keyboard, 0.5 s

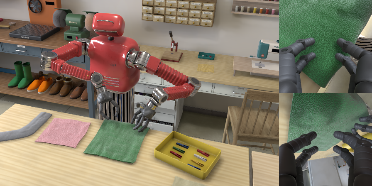R -144 995 1492, 37 77 -52, 92 -23 31, 34, tips 18 -25 146, 18 25 146, -18 25 147, -18 -25 147. L 0 1045 1468, -57 81 -15, -25 1 97, 44, tips 18 30 147, 18 -30 147, -18 -30 147, -18 31 147. Camera 1074, 1 49 87, 100 -2 0

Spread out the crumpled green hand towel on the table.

R> a12 r11 s22 i6 e18 l10 L> x1
